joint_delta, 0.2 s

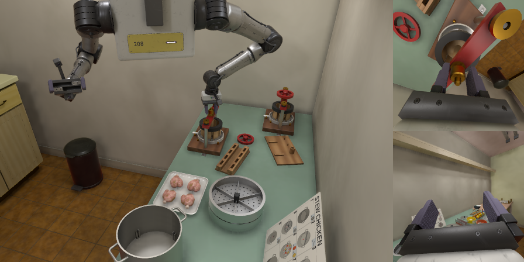R joints -59 10 25 139 -8 44 35, 199 -324 1330, 82 28 49, 28 -96 9, 94. L joints -50 58 -56 130 -22 -63 81, -93 261 1015, 0 0 -100, -1 -100 0, 37. Torso joints 741. Base. Camera 1226 -27 1757, -83 13 -54, 16 99 0

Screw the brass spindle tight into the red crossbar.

L498498503499500500507463 B500500500
